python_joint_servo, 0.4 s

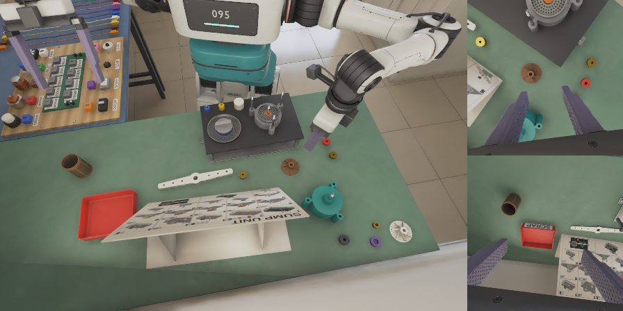R joints 151 75 -112 117 -72 90 -154, 418 -320 1124, 46 14 -88, -30 95 0, 128. L joints 100 68 -83 114 -76 102 -69, 385 307 966, -3 -6 -100, -89 45 0, 58. Torso joints 304. Base. Camera 769 166 1572, -43 -11 -90, -18 98 -3
right.servo_j([2.636, 1.311, -1.952, 2.036, -1.251, 1.579, -2.696])
right.gripper.move(0.128)
left.servo_j([1.746, 1.193, -1.456, 1.990, -1.330, 1.774, -1.207])
left.gripper.move(0.058)
torso.move(0.304)
base.move(0.000, 0.000, 0.000)

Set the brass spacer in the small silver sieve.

right.servo_j([2.634, 1.314, -1.954, 2.040, -1.254, 1.576, -2.695])
left.servo_j([1.652, 1.195, -1.493, 1.727, -1.478, 1.722, -1.657])
left.gripper.move(0.051)
torso.move(0.306)
